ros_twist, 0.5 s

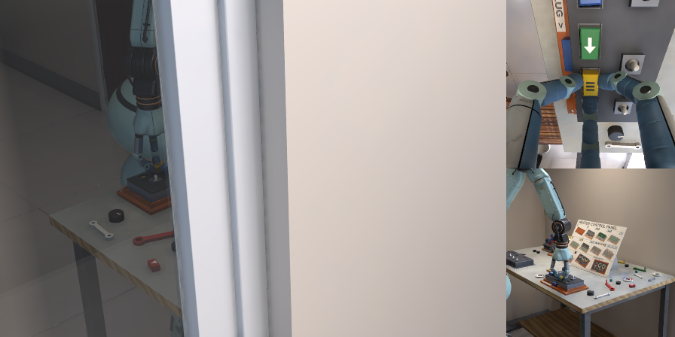R 225 -271 62, 0 2 -100, 86 -50 -1, 17, tips 0 -17 147, 15 8 147, -14 8 146. Base. Camera 1716 -1249 905, -68 58 -44, 66 75 -4

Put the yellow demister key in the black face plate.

twist: {linear: {x: 0.000, y: 0.000, z: 0.000}, angular: {x: 0.00, y: 0.00, z: 0.00}}
gripper: {position: 0.032}
thumb: {thumb_x: 0.000, thumb_y: -0.020, thumb_z: 0.001}
index: {index_x: 0.015, index_y: 0.011, index_z: 0.000}
middle: {middle_x: -0.013, middle_y: 0.009, middle_z: 0.000}
cmd_vel: {linear: {x: 0.000, y: 0.000}, angular: {z: 0.000}}
